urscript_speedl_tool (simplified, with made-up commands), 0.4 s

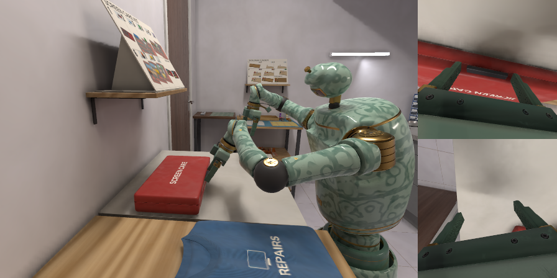R 210 262 1235, -19 98 4, 29 9 -95, 100. L 4 361 876, -51 86 5, -10 0 -100, 100. Base. Camera 427, 0 24 97, 100 -1 0

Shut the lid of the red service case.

right: speedl(in_tool([-0.001, -0.001, 0.001, 0.00, 0.00, 0.00]), a=5)
right: rq_move(22)
left: speedl(in_tool([-0.003, 0.015, -0.104, 0.00, 0.04, 0.00]), a=5)
left: rq_move(24)
set_base([0.000, 0.000, 0.000])
